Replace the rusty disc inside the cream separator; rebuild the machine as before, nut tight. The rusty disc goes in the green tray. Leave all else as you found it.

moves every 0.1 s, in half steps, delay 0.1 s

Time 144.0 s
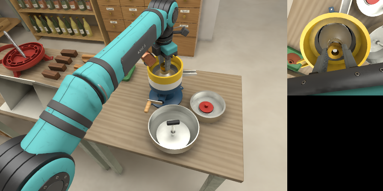C551 R505630390500600500550500413033

R496496498500588500500
R499496497500610500500
R499498498500626500500
R498498498500630500500
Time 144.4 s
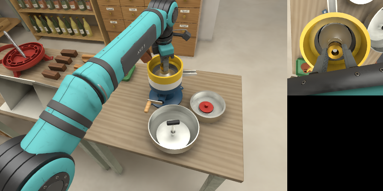C551 R505630390500600500502500400033

R498498498500632500500
R498496499500632500500
R497496499502632499500
R497496500502634499500
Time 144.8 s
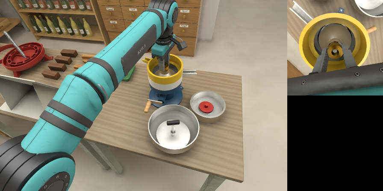C551 R505631390500600500432500427033

R497496497501634498500
R497496498500634500500
R499496497500632500500
R498496498500632500500
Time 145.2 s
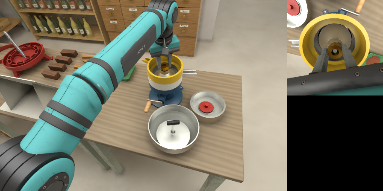C551 R505631390500600500400500506033

R498496498500632500500
R498498499500632500500
R497498499500632500500
R499498498500632500500
